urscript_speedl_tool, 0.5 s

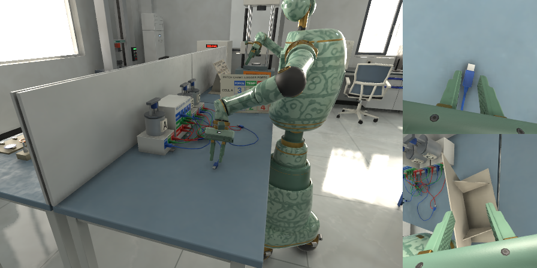R 338 186 1754, -51 75 -42, 1 49 87, 50. L 62 463 815, -14 91 -38, -94 -1 33, 27. Base. Camera 499, 0 40 92, 100 -1 0

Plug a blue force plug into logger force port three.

speedl(in_tool([0.000, 0.000, 0.000, 0.00, 0.00, 0.00]), a=5) # right
rq_move(139) # right
speedl(in_tool([-0.016, -0.001, 0.035, 0.00, 0.00, 0.00]), a=5) # left
rq_move(193) # left
set_base([0.000, 0.000, 0.000])
